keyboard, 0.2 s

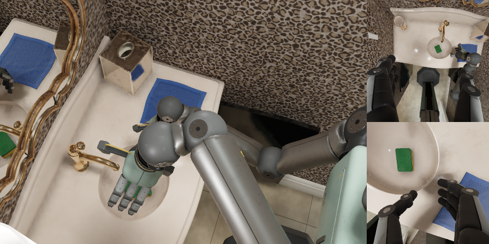R -32 1414 577, -18 98 -5, -26 0 97, 43, tips 0 -32 145, 23 29 146, 0 29 147, -23 29 147. L -65 924 300, -24 97 9, 32 -1 95, 126, tips 0 76 145, 23 -74 147, 0 -74 147, -23 -74 147. Camera 2349, 4 91 42, 100 -4 0

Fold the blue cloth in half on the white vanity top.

R> d19 r2 w51 k1 e7 l3 x6 thumb 0 4 -2 index 0 0 -1 middle 0 0 -1 ring 0 0 -1
